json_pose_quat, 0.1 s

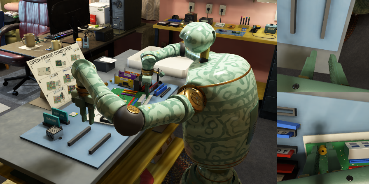R 458 -153 869, 0 1 -100, -32 95 1, 16. L 437 417 1002, -1 0 -100, -100 6 0, 26. Base. Camera -182 1174 1595, 42 -80 -44, -88 -47 2
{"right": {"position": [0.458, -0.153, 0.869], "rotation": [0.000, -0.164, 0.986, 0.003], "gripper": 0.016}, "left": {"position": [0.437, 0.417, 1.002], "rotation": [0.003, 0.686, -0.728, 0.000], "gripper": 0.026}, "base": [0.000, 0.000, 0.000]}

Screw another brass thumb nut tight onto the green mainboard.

{"right": {"rotation": [0.002, 0.079, 0.997, 0.003], "gripper": 0.011}}
